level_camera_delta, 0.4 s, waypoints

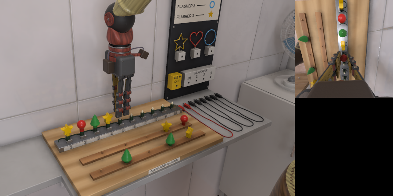R -67 423 770, 0 100 0, -57 0 82, 22. Camera 518, 2 45 89, 100 -5 0

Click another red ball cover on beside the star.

R501509499500501500491
